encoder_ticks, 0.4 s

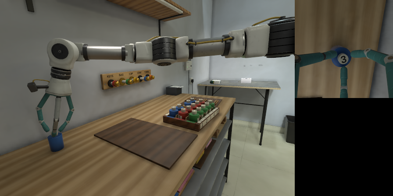R joints 91 48 -75 31 -105 76 -109, 760 -586 76, 26 -14 -96, 1 -99 15, 33, tips 0 -23 199, 20 11 199, -20 12 200. Torso joints 277. Base. Camera 691 25 303, -47 -85 -23, -87 49 -5
3084,2594,1195,2406,852,2914,809,33,0,-23,199,20,11,199,-20,12,200,277,0,0,2048

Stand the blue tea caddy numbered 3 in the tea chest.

3074,2595,1196,2408,854,2903,811,33,0,-23,199,20,11,199,-20,12,200,277,0,0,2048
